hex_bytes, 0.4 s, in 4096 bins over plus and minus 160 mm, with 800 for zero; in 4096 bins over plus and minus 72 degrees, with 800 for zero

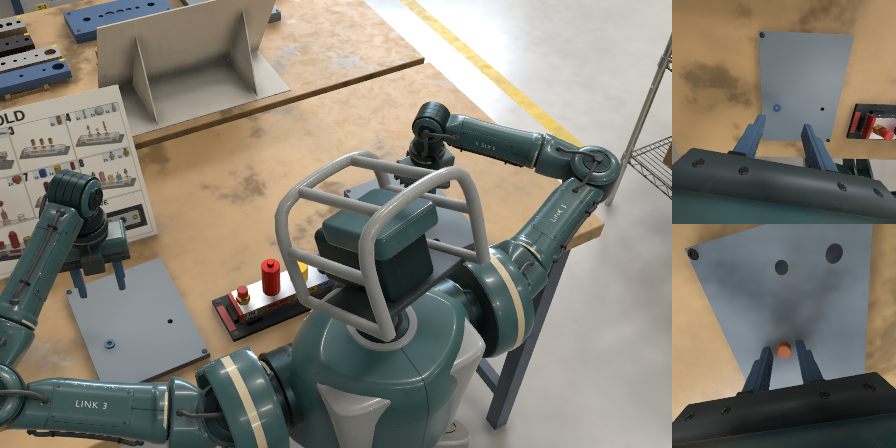R 207 1105 1144, 0 100 0, -87 0 -49, 32. L -352 993 815, 0 100 1, 95 0 30, 50. Base. Camera 1138, 2 72 70, 100 -3 0

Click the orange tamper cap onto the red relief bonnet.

8007FF80E80380080DFEC8008008008008008008A9800800800
